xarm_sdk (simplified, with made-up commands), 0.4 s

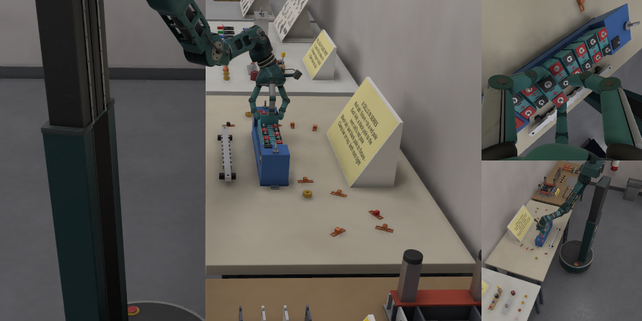R 343 381 137, 8 -45 -89, -75 -62 24, 50, tips 0 -39 153, 17 10 148, -35 20 153. Base. Camera 495 -1419 856, -12 89 -44, 99 15 3
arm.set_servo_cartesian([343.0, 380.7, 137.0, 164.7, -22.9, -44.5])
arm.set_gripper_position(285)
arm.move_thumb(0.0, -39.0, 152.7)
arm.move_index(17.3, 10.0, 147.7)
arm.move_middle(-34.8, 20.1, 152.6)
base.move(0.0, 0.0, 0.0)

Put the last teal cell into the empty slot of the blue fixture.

arm.set_servo_cartesian([342.1, 380.4, 105.7, 165.1, -22.7, -44.6])
arm.set_gripper_position(196)
arm.move_thumb(-1.0, -24.0, 148.6)
arm.move_index(17.6, 10.0, 147.8)
arm.move_middle(-11.8, 15.1, 145.6)
